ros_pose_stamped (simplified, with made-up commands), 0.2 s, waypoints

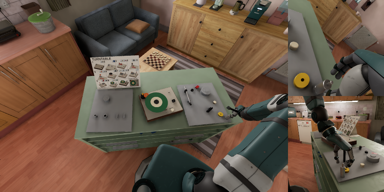R 640 -156 89, -1 0 -100, 96 -28 0, 36, tips 15 22 124, 24 72 125, 7 72 125. Base. Head 32 58. Camera -2 210 903, 45 28 -85, 53 -85 0
pose: {position: {x: 0.6399, y: -0.1564, z: 0.0890}, orientation: {x: -0.801, y: -0.599, z: 0.002, w: 0.001}}
gripper: {position: 0.0356}
thumb: {thumb_x: 0.0149, thumb_y: 0.0215, thumb_z: 0.1241}
index: {index_x: 0.0235, index_y: 0.0720, index_z: 0.1253}
middle: {middle_x: 0.0066, middle_y: 0.0723, middle_z: 0.1251}
base: {forward: 0.0000, left: 0.0000, turn_left: 0.000}
head: {pan: 0.558, tilt: 1.012}

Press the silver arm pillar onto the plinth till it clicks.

pose: {position: {x: 0.6387, y: -0.1567, z: 0.0626}, orientation: {x: -0.800, y: -0.599, z: 0.000, w: -0.001}}
gripper: {position: 0.0357}
thumb: {thumb_x: 0.0150, thumb_y: 0.0213, thumb_z: 0.1242}
index: {index_x: 0.0235, index_y: 0.0721, index_z: 0.1253}
middle: {middle_x: 0.0066, middle_y: 0.0724, middle_z: 0.1251}
head: {pan: 0.561, tilt: 1.012}
